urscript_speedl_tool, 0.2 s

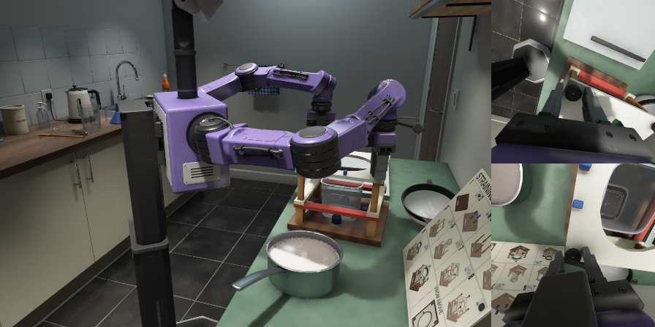R 360 361 953, 0 100 0, 7 0 100, 38. L 253 361 1239, 0 100 0, 99 0 -17, 38. Base. Camera 578, -1 32 95, 100 2 0

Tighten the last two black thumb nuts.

speedl(in_tool([-0.001, -0.001, 0.001, 0.00, 0.01, -1.98]), a=5) # right
rq_move(152) # right
speedl(in_tool([0.002, -0.003, -0.003, -0.01, 0.00, -1.99]), a=5) # left
rq_move(152) # left
set_base([0.000, 0.000, 0.00])
